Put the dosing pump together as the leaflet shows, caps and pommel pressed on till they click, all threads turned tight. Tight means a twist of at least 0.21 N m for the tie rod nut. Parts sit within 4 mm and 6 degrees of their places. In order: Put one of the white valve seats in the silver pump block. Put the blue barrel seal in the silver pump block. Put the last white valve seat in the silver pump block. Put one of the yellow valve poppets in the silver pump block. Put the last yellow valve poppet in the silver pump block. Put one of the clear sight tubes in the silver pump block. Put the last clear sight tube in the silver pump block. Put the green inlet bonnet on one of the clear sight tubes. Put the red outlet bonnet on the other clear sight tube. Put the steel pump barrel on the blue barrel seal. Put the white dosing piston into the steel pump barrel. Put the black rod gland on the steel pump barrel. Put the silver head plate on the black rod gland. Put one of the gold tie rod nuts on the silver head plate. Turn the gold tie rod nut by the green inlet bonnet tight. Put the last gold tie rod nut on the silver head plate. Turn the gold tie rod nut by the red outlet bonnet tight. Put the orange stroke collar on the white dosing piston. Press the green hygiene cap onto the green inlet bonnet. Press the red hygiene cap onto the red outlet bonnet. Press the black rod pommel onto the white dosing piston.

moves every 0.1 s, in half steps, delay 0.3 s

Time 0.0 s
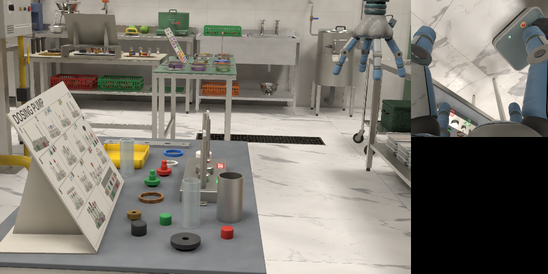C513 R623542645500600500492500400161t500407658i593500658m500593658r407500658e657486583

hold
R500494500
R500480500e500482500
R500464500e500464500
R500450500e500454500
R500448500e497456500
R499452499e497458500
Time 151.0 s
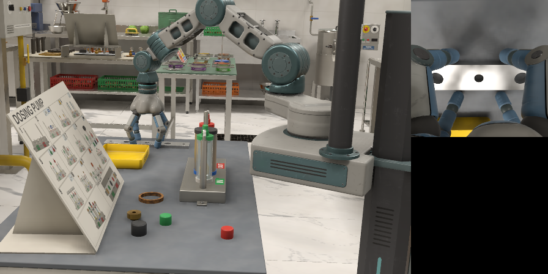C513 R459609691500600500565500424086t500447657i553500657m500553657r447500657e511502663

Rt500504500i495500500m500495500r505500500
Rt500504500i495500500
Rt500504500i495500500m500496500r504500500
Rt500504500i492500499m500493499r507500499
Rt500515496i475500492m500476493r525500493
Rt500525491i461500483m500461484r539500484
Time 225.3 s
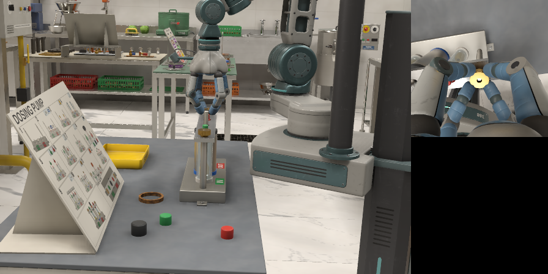C513 R506568625500600500584500555027t500478657i522500657m500523657r476500657e570471639

Rt500498500
R500500500500492500500i502500500m500501500
R500500500500452500500t500499500r500500501
R500502500500412500500
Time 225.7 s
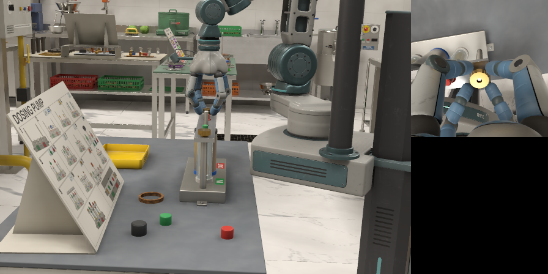C513 R506568625500600500584500555035t500473657i526500657m500527657r472500657e569471639

R500502500500392500500
R500500500500388500500r499500500
R500498500500386500500
R500500500500386500500
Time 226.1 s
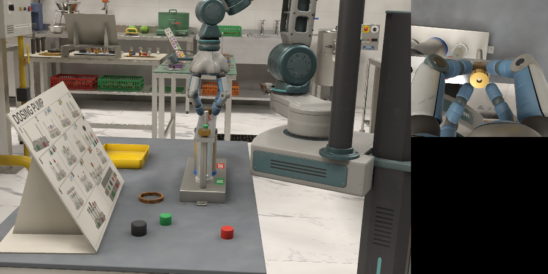C513 R506568625500600500553500585037t500472657i528500657m500528657r472500658e569471639

R500500500501388499500
R500500500501388499500
R500500500499388499500
R501500501499388499500
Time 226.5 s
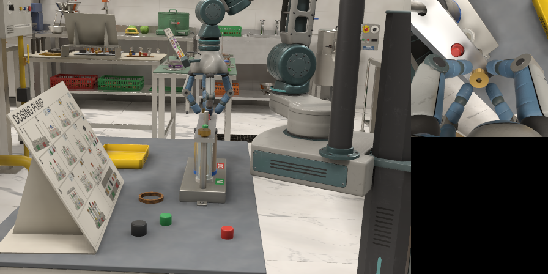C513 R506568625500600500472500596037t500472657i528500657m500528657r471500657e569471639

R500500500500388500500
R500500500500386500500
R500500500500386500500
R500500500500388500500
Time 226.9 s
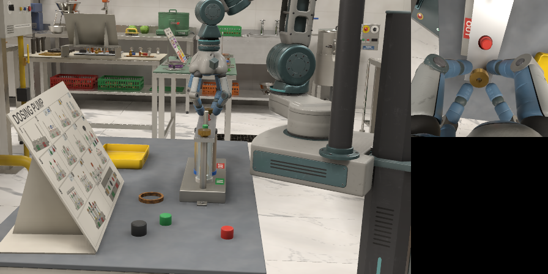C513 R506568625501600501410500544037t500472657i528500657m500528657r471500657e569471639

R500500500500388500500
R500500500500388500500
R500500500501388499500
R500500500501388499500
